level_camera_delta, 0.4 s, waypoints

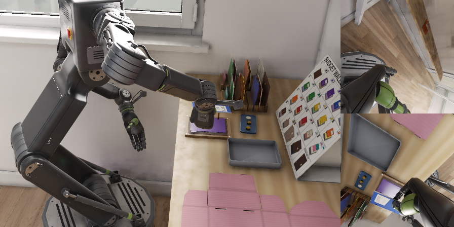R 162 714 1229, 20 24 95, -11 97 -23, 0, tips 16 40 124, 16 53 126, 7 45 63, -10 43 56, -22 41 51. L -113 1008 1490, 2 8 -100, -54 -84 -7, 96, tips 15 12 123, 21 -106 124, 4 -106 125, -13 -107 122, -28 -104 102. Base. Camera 1616, 2 51 86, 100 -3 0

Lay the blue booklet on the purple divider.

R495543484502504500500t502512495i502488495m500500500r500500499l501499501 L500500500500500500500 B500500500
